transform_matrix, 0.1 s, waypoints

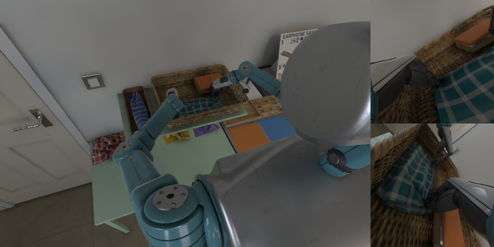R 594 -170 375, 19 0 -98, 32 95 6, 0, tips 15 43 124, 24 58 128, 4 46 124. L 599 51 375, 21 -25 -94, -98 0 -22, 0, tips 15 -38 127, 17 -50 125, 4 -45 125. Base. Camera -12 260 1095, 53 -24 -81, -33 -94 6
right matrix: -0.930 0.316 0.185 0.594 0.322 0.947 0.000 -0.170 -0.175 0.060 -0.983 0.375; gripper: 0.000; thumb: 0.015 0.043 0.124; index: 0.024 0.058 0.128; middle: 0.004 0.046 0.124
left matrix: -0.052 -0.976 0.213 0.599 -0.968 -0.003 -0.249 0.051 0.244 -0.219 -0.945 0.375; gripper: 0.000; thumb: 0.015 -0.038 0.127; index: 0.017 -0.050 0.125; middle: 0.004 -0.045 0.125
base: 0.000 0.000 0.000

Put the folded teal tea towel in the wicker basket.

right matrix: -0.951 0.258 0.169 0.595 0.260 0.965 -0.010 -0.179 -0.165 0.034 -0.986 0.374; thumb: 0.015 0.047 0.123; index: 0.021 0.048 0.125; middle: 0.004 0.050 0.125
left matrix: -0.043 -0.977 0.209 0.602 -0.970 -0.010 -0.244 0.057 0.240 -0.214 -0.947 0.374; thumb: 0.015 -0.051 0.123; index: 0.020 -0.044 0.123; middle: 0.004 -0.047 0.125
base: 0.000 0.001 0.000
